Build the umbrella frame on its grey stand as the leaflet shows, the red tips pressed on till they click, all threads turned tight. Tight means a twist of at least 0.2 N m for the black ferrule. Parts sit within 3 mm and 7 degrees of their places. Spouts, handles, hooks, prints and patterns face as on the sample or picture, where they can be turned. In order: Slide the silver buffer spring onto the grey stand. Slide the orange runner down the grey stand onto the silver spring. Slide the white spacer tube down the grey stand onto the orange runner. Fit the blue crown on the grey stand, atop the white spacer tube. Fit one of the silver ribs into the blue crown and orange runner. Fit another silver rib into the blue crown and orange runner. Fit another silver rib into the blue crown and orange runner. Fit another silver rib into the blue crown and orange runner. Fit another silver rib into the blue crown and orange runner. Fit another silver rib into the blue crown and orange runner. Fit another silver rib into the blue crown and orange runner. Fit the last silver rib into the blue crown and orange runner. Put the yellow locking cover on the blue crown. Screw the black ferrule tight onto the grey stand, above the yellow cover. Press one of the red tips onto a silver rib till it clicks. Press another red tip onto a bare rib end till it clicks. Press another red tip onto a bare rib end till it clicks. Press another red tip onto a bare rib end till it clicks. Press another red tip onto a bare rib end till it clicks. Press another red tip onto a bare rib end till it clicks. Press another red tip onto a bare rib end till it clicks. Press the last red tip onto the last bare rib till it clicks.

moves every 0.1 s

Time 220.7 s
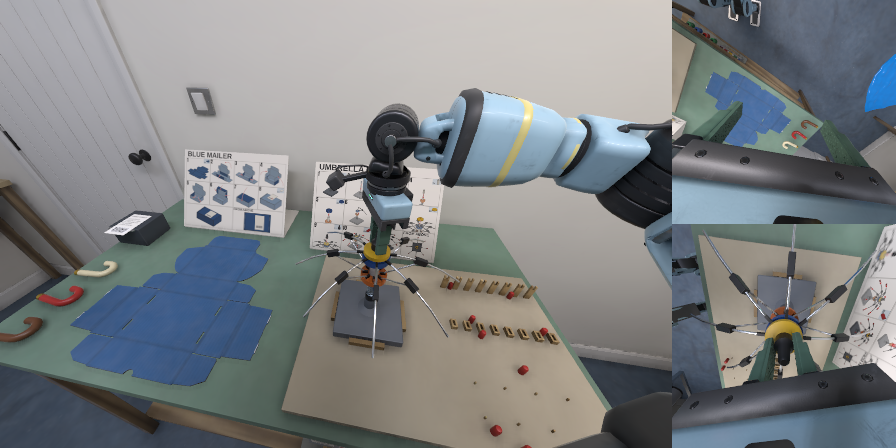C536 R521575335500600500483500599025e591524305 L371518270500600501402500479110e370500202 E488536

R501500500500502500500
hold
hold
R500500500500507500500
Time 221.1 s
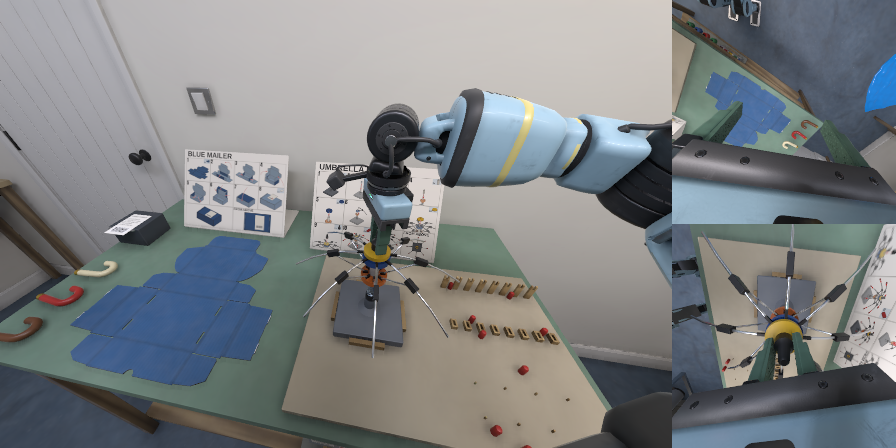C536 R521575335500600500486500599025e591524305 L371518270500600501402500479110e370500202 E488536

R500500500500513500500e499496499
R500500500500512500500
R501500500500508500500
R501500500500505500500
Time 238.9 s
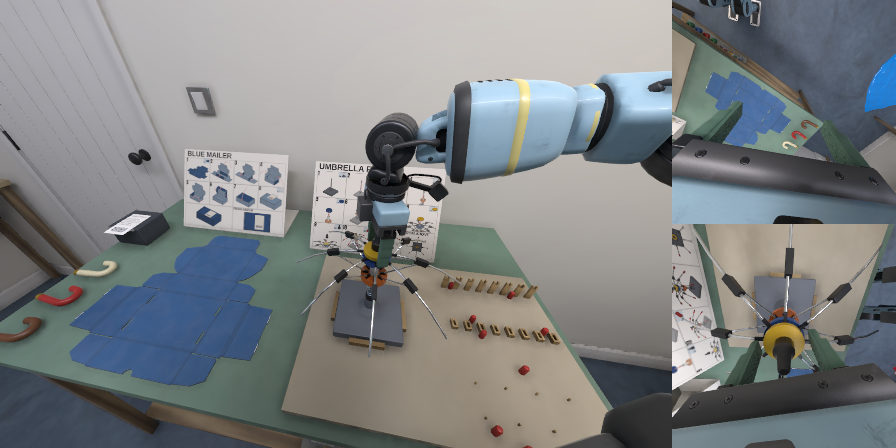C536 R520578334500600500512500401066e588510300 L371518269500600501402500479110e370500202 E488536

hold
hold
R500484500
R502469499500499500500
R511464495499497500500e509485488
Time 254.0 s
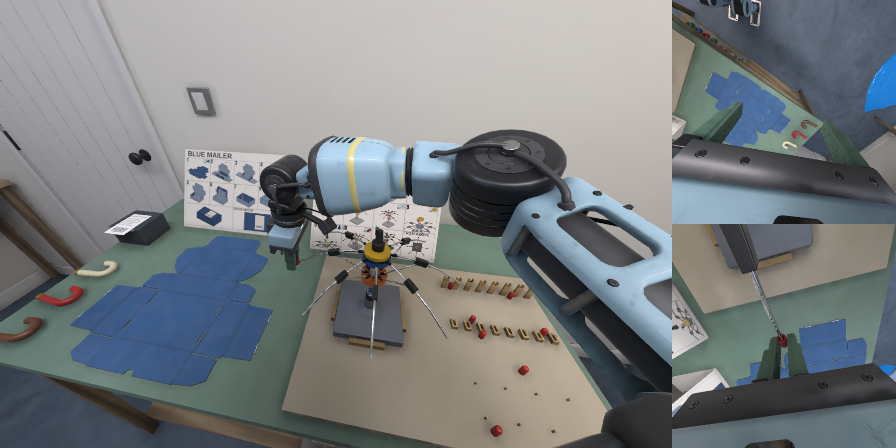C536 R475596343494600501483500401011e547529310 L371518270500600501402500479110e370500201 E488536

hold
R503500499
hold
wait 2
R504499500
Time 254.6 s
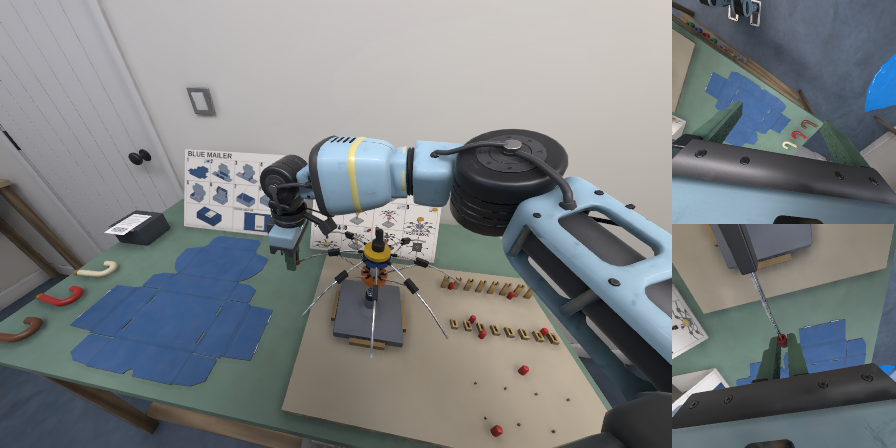C536 R475596343494600501483500401011e547528310 L371518270500600501402500479110e371500201 E488536

R505498500
hold
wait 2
R505498500
R506498500
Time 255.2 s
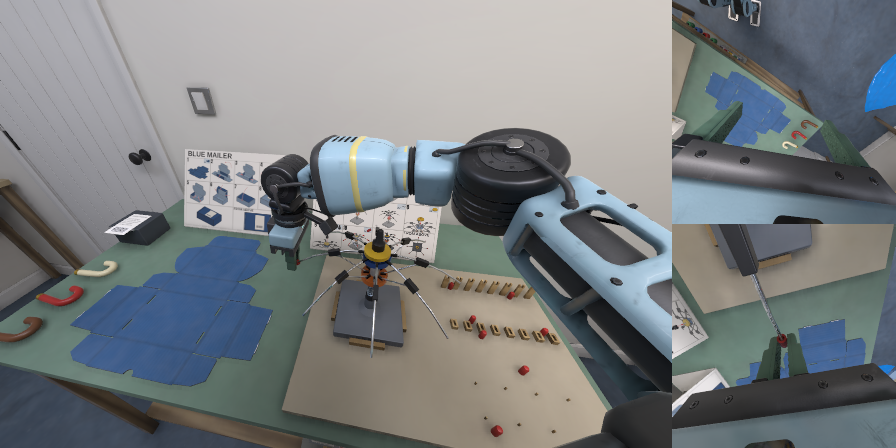C536 R475596343494600501483500401011e548528310 L371518270500600501402500479110e371500201 E488536

R506498500
hold
hold
hold
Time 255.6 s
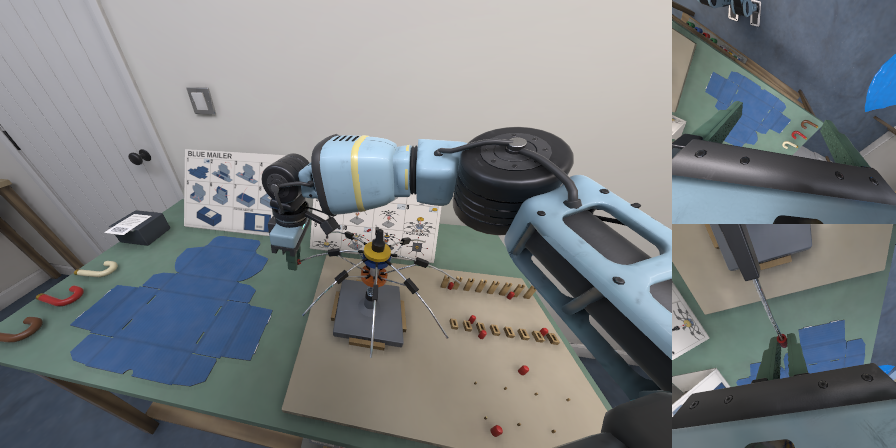C536 R476596342494600501483500401011e548528310 L371518270500600501402500479110e370500201 E488536

R504499501
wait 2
R504498500
R505498500
hold
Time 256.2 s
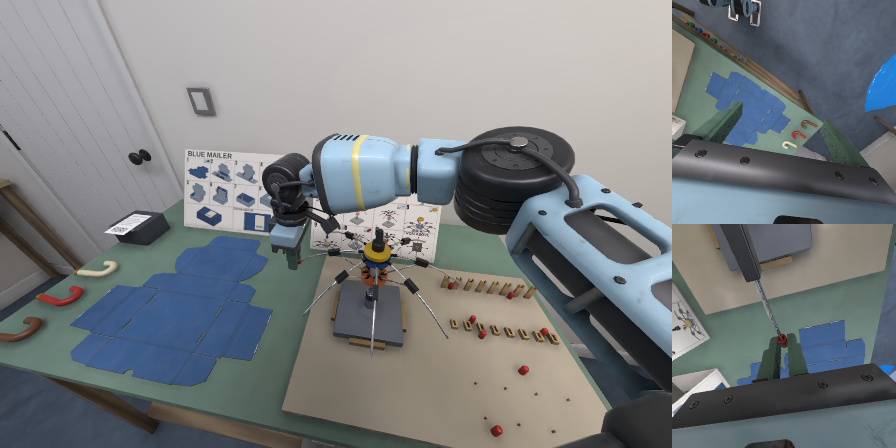C536 R476595343494600501483500401011e548528310 L371518270500600501402500479110e371500201 E488536

hold
hold
hold
R505498500
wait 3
R503501500
R501504501
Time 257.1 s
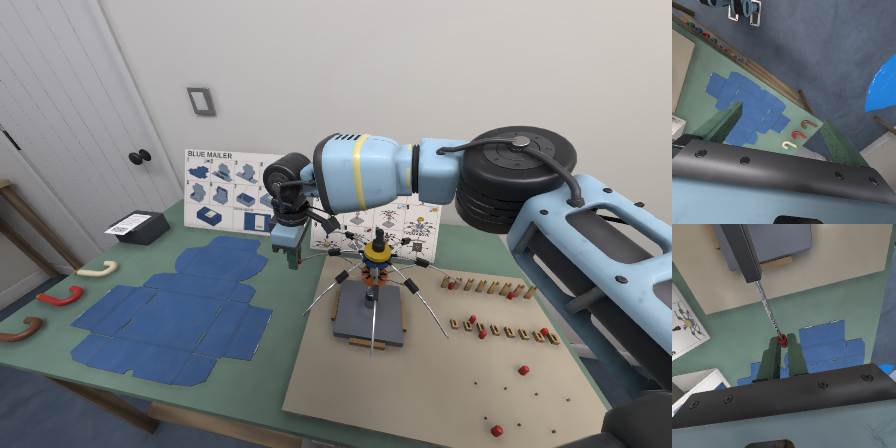C536 R476595343494600501483500401011e548528310 L371518270500600501402500479110e371500201 E488536

hold
R500502500
hold
hold
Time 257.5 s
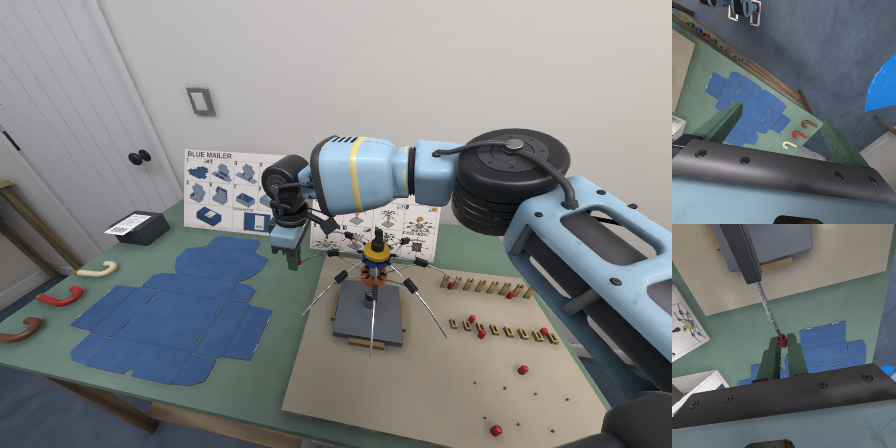C536 R476596343495600501483500401011e547528310 L371518270500600501402500479110e370500202 E488536

R500500500500500500518
R500499500
hold
hold
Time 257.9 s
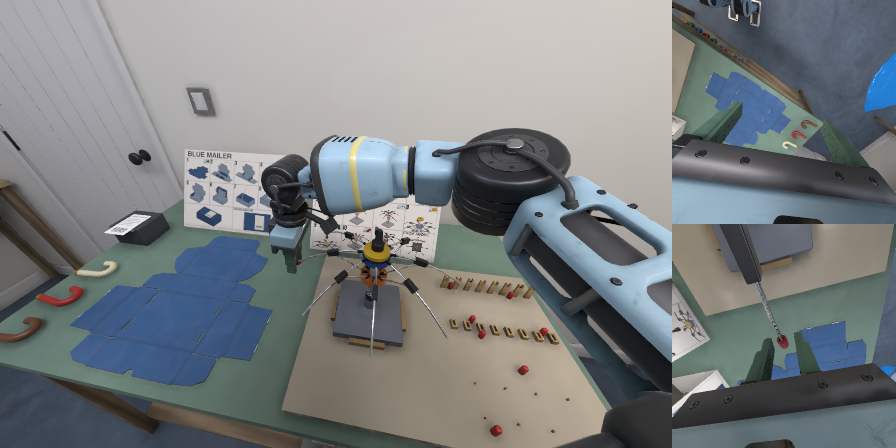C536 R476596343495600501483500401029e547528310 L371518270500600501402500479110e370500202 E488536

hold
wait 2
R501483500
R505466496499498500500
R517464482498492500500
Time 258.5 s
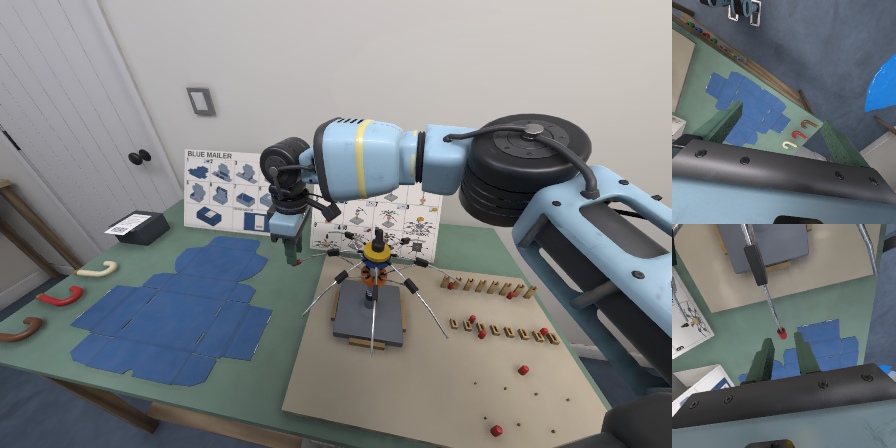C536 R478587341494600500486499401029e549525309 L371518270500600501402500479110e370500201 E488536

R530471467497485500500e539477497
R538475459496481501500e548478495
R541477456495480501500e550483493
R542479455495479501500e549490492
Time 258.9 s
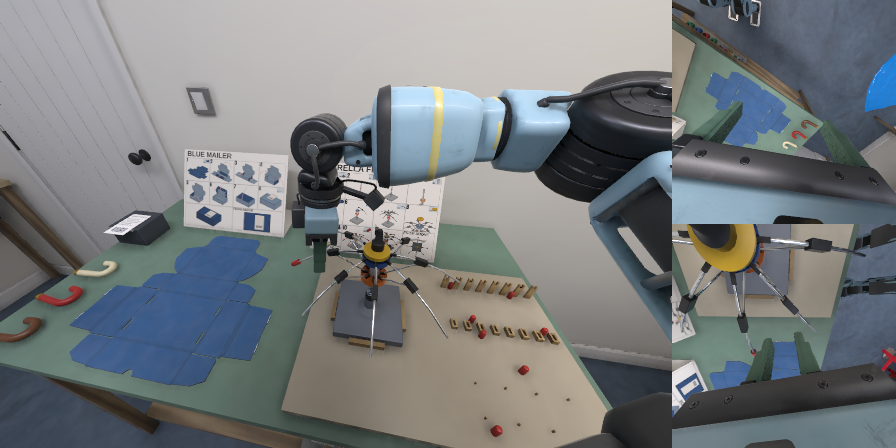C536 R494575323494600493514494401029e568515307 L371518269500600501402500479110e370500201 E488536

R542482455495478502500
R545488456495477502500
R548495458495477503493
R550505461494476504500
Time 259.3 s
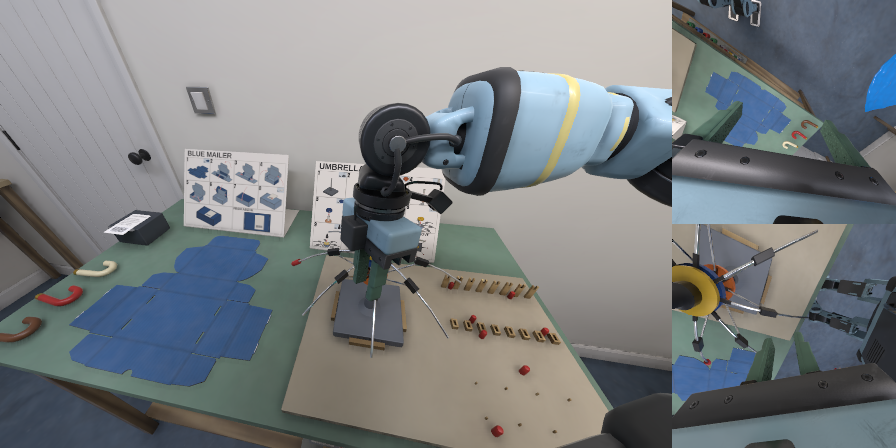C536 R513571304493599485547490412022e590515302 L371517269500600501402500479110e370500201 E488536

R551515466494475504500
R550525471494476504500
R549532476494477505500
R547538481495479506500e545532475
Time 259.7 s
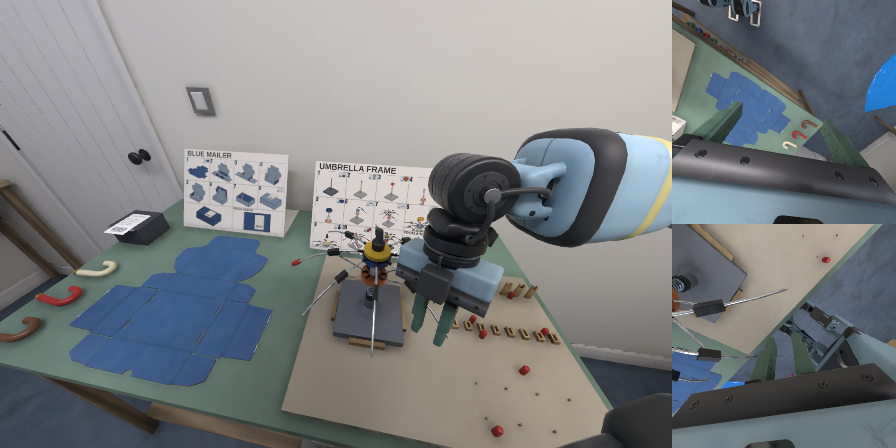C536 R535583292493596475575488435022e612527294 L371517269500600501402500479110e370500201 E488536

R545541484495480506500e541528472
R544542484495480506500
R544542485496480506500
R543541486496481507500
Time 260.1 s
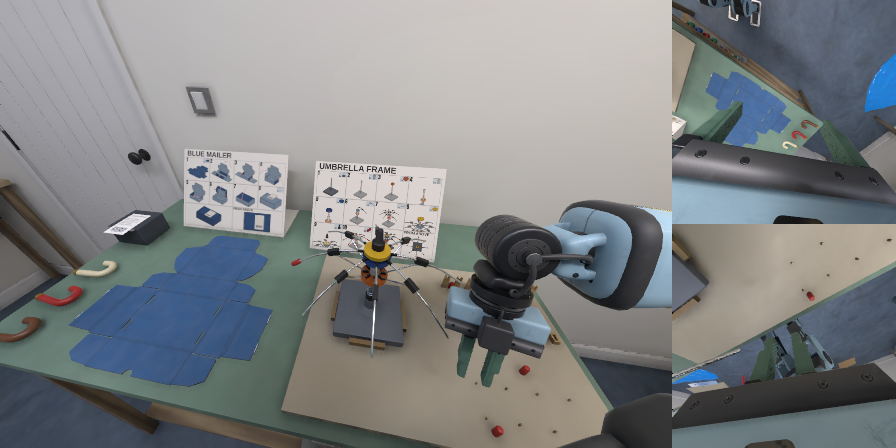C536 R555601285493594466592493461022e629540280 L371517269500600501402500479110e370500201 E488536

R542540486496482507500
R536536487497484506500
R528530489498487505500
R516523492499493503500
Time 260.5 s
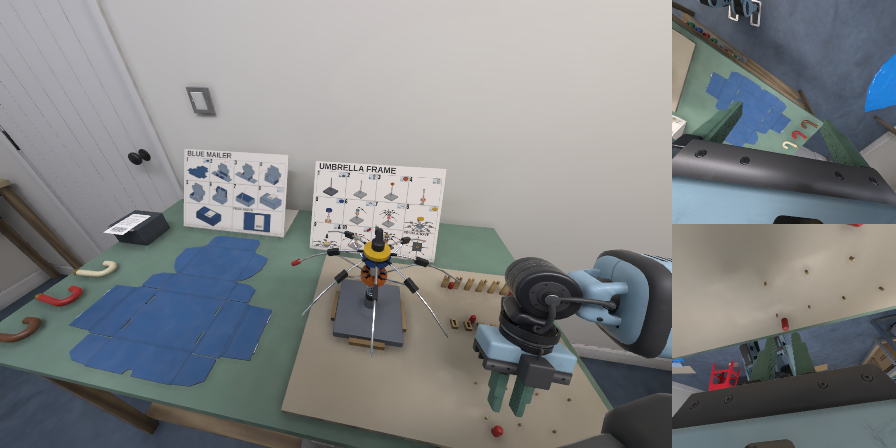C536 R569616279493591460598500482022e638548265 L371517269500600501402500479110e370500201 E488536

R505515495500497501500
R501507498
R500502499
hold
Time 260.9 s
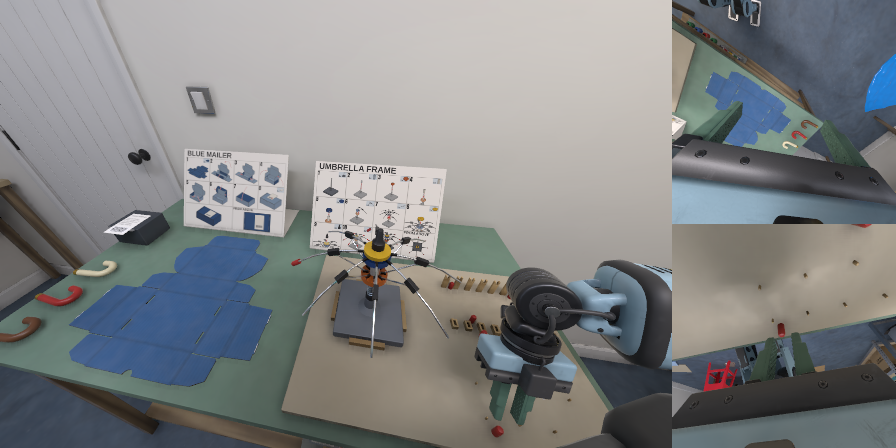C536 R570619278493592460599500484022e639549264 L371517269500600501402500479110e370500201 E488536

hold
hold
R496510495
R494519491499500499500
R496516491
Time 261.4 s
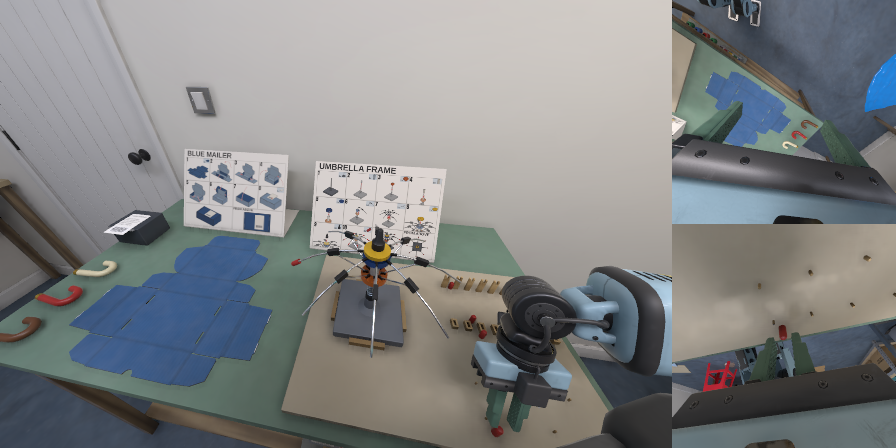C536 R569622277493591460599500484022e638550266 L371517269500600501402500479110e370500201 E488536

R498510495500501500500
R499507497
R500504498
R500502499
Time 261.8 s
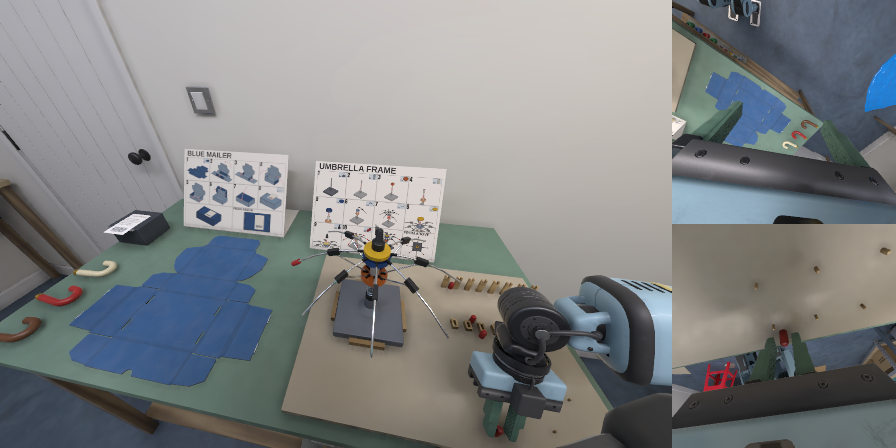C536 R568627274493591460599500483022e637551266 L371517269500600501402500479110e370500201 E488536

hold
hold
R500500500500500500497
hold
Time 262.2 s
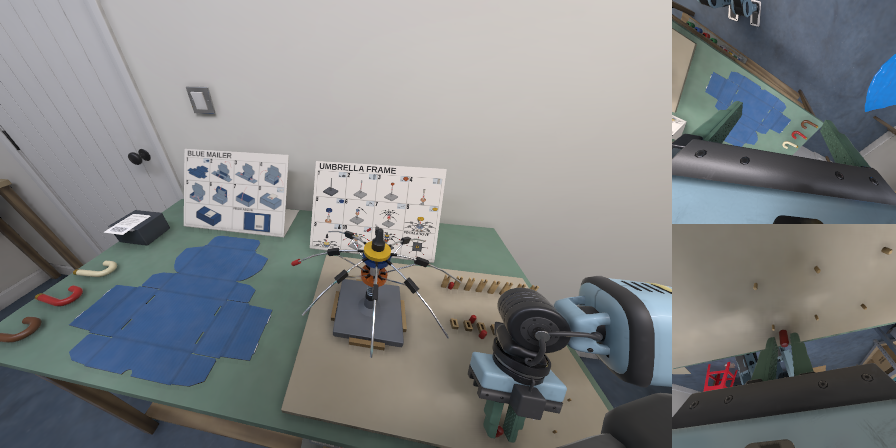C536 R568627274493591460599500483019e637551266 L371517269500600501402500479110e370500201 E488536

R500500500500500500497
hold
R500500500500500500497
hold
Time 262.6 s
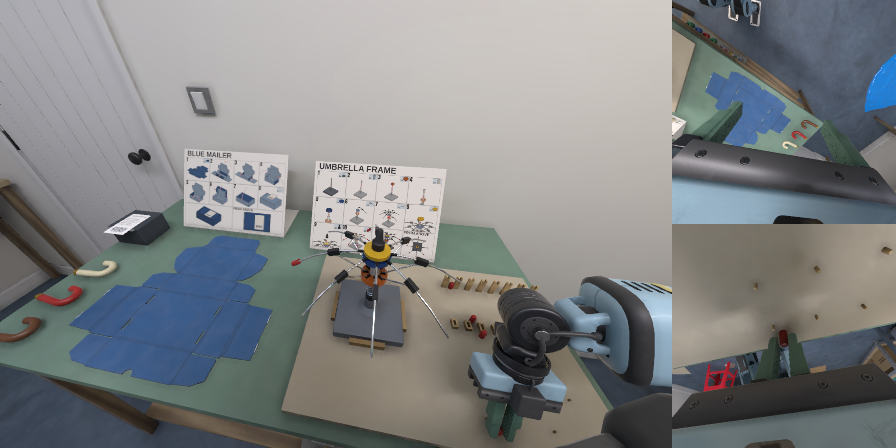C536 R568627274493591460599500483013e637551266 L371517269500600501402500479110e370500201 E488536

R500500500500500500497
hold
hold
hold
R501485506501500500500
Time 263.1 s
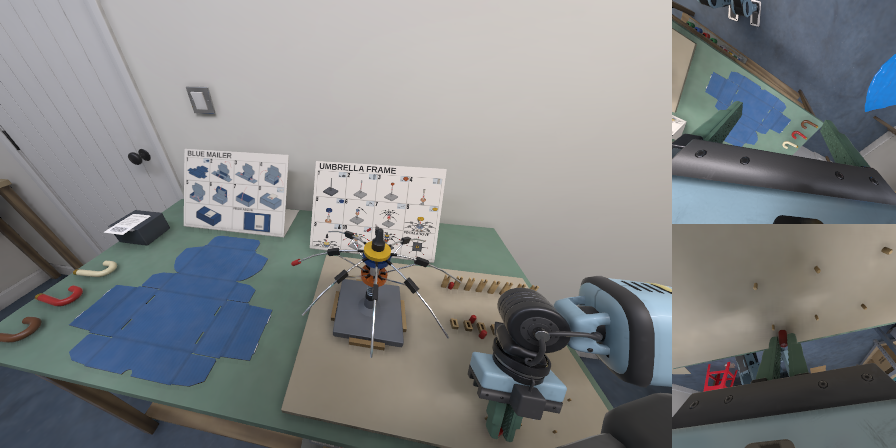C536 R568626274493591460599500483012e637551266 L371517269500600501402500479110e370500201 E488536

R503470515502500500500
R507467532505499499500e501487500
R510471548508499499500
R511477559509500499500
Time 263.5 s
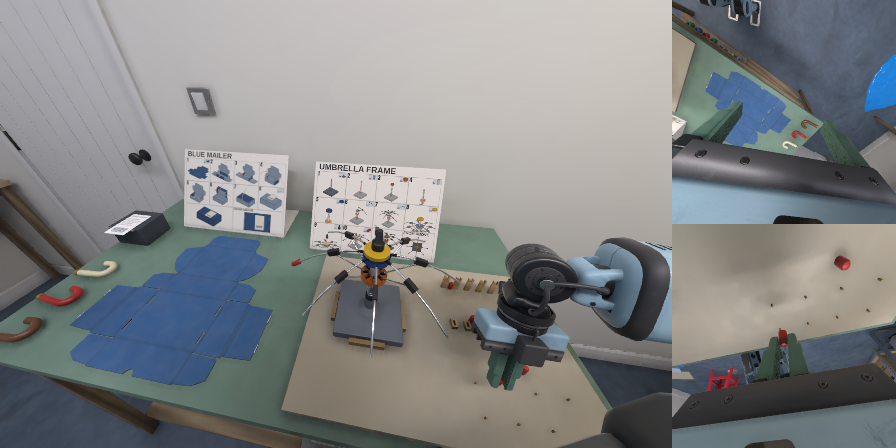C536 R571614288494594467599500483012e638547266 L371518270500600501402500479110e370500202 E488536

R512485561508500498500
R513492563508500498500
R513497564509500498500
R512500564509500499500
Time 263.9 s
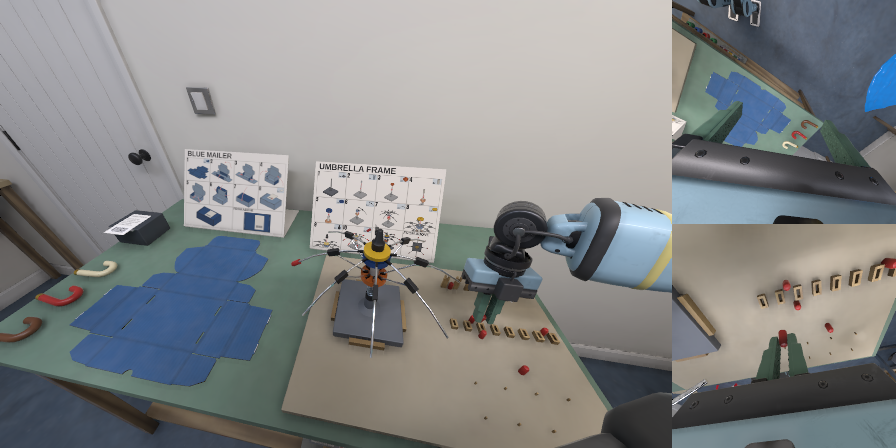C536 R577610319497598480599500483012e633545274 L371518270500600501402500479110e370500202 E488536

R512502564509500499500e483494524
R513505564510500498500
R513508563510500498500
R512514559509500499500
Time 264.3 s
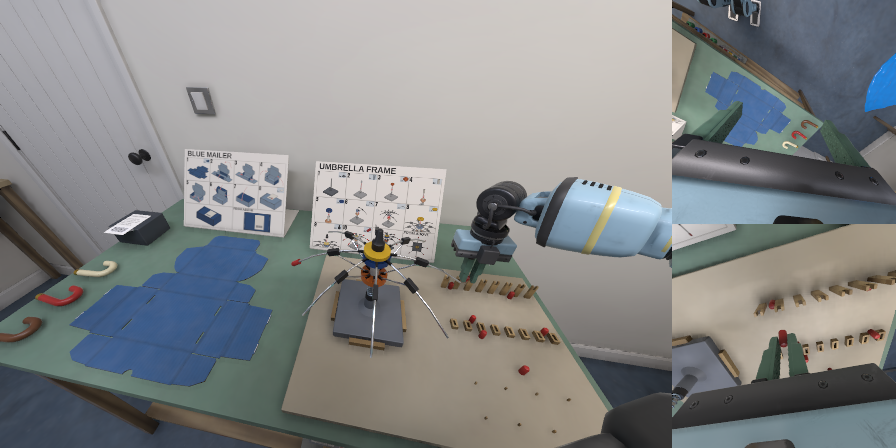C536 R583612346499600493599500483012e625544285 L371518269500600501402500479110e370500201 E488536

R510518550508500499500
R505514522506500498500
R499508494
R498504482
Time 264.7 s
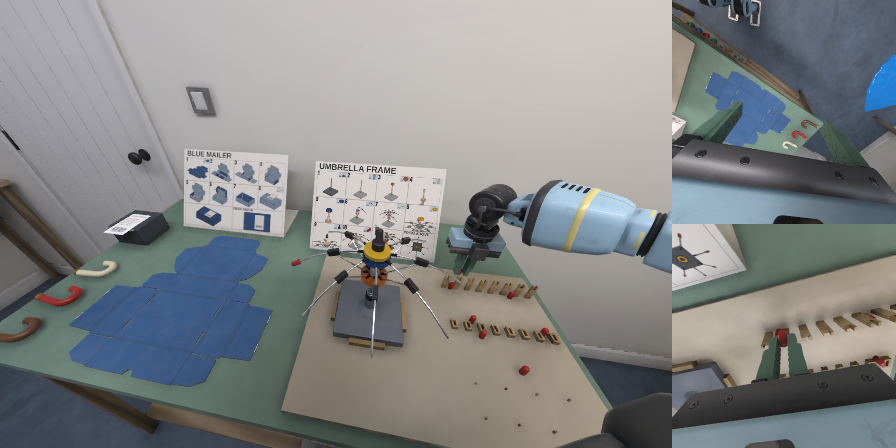C536 R585617353501600499599499483012e622546289 L371518269500600501402500479110e370500201 E488536

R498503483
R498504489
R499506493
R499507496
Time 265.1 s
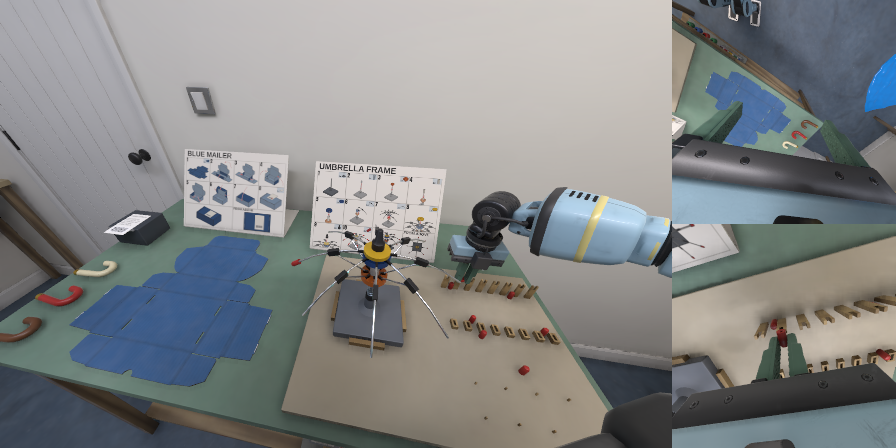C536 R584618348501600500599499483012e625546286 L371518269500600501402500479110e370500201 E488536

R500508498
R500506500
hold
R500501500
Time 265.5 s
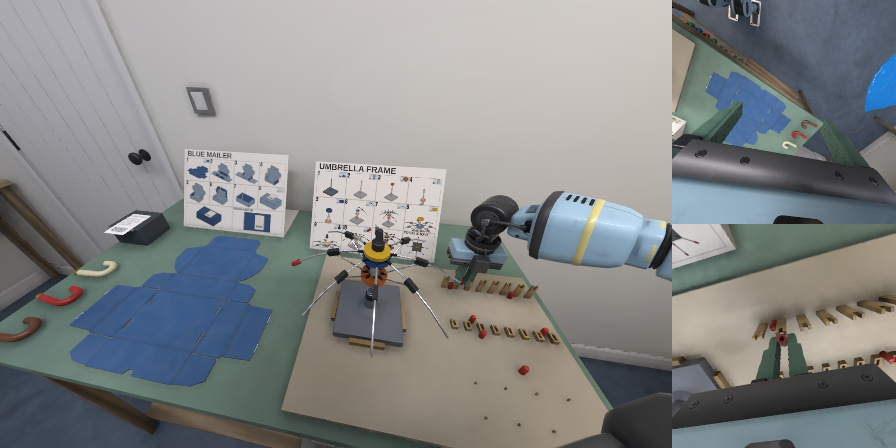C536 R584620348501600500599499483012e624547286 L371518269500600501402500479110e370500201 E488536

hold
hold
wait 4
R500487498500500500494e501492499
R497474496500500500494
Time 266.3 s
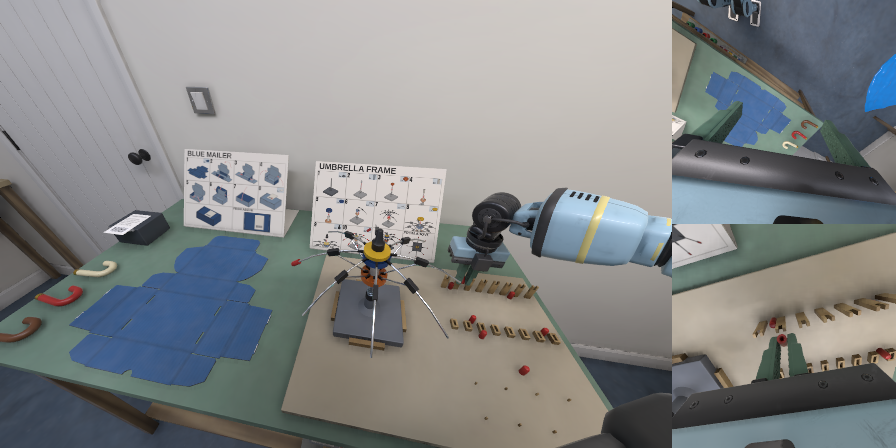C536 R584618347501600499599499483012e625545285 L371518269500600501402500479110e370500201 E488536

R489465493500503501494
R480462490499506501500
R472457488499508501500
R466454486498509502500
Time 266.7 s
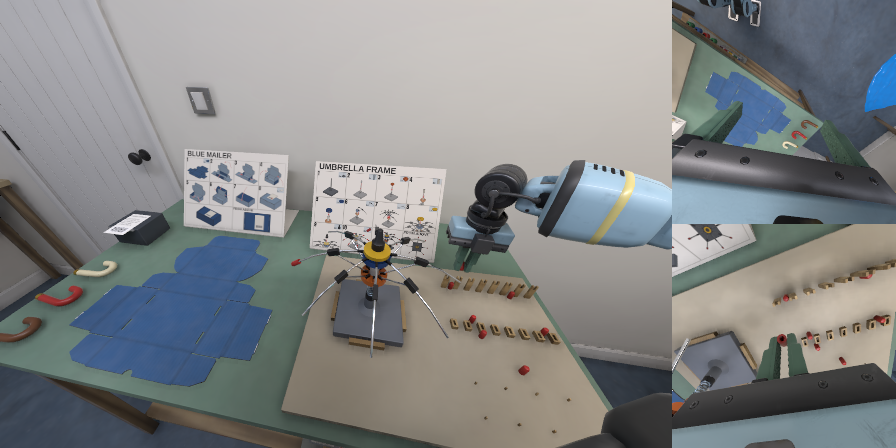C536 R576601344499600499597501475011e625540285 L371518269500600501402500479110e370500201 E488536

R464452485497510502500
R463452485497510502500e487478510
R461455484498511502500
R458459483498511501500
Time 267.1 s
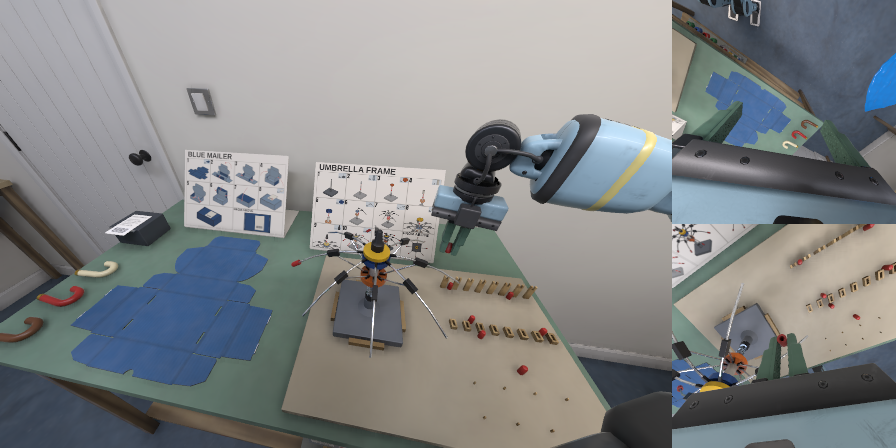C536 R559581338495600497592503460011e619532289 L371518270500600501402500479110e370500202 E488536

R453470480497511501500
R448477479497511502500
R445487478497511502500e471483516
R443495477497511502500
